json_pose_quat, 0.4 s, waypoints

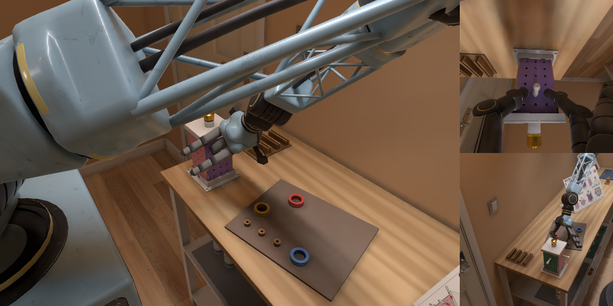R 567 316 969, -4 64 -76, -100 -2 4, 28, tips 0 -27 175, 30 123 158, 0 25 178, -30 122 160. Base. Camera 158 -308 1474, 46 68 -57, 81 -58 -3
{"arm": {"position": [0.567, 0.316, 0.969], "rotation": [0.228, -0.667, 0.661, 0.257], "gripper": 0.028, "thumb": [0.000, -0.027, 0.175], "index": [0.030, 0.123, 0.158], "middle": [0.000, 0.025, 0.178], "ring": [-0.030, 0.122, 0.160]}, "base": [0.000, 0.000, 0.000]}

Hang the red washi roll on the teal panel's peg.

{"arm": {"position": [0.577, 0.264, 0.996], "rotation": [0.204, -0.646, 0.703, 0.217], "gripper": 0.060, "thumb": [0.000, -0.044, 0.176], "index": [0.030, 0.124, 0.157], "middle": [0.000, 0.041, 0.178], "ring": [-0.030, 0.126, 0.156]}}
